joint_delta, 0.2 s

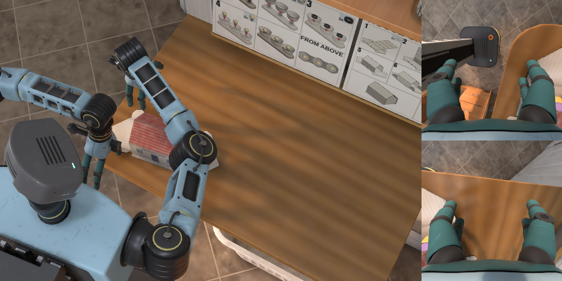R joints 72 -7 -65 59 -129 92 -123, 557 79 62, 21 7 -97, 98 -1 21, 112, tips 18 -66 131, 19 66 131, -19 66 131, -19 -62 132. L joints 83 35 -88 126 -84 95 92, 288 80 60, -21 7 -98, 98 1 -21, 112, tips 19 66 131, 19 -66 131, -19 -66 131, -19 60 133. Torso joints 655. Camera -253 -534 1582, 41 22 -88, 38 -92 -5

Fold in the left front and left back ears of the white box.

R488514499547499519526500i500499500m500499501r500484492 L504496504466504508473500t500500500i500500500m500500500r500518492
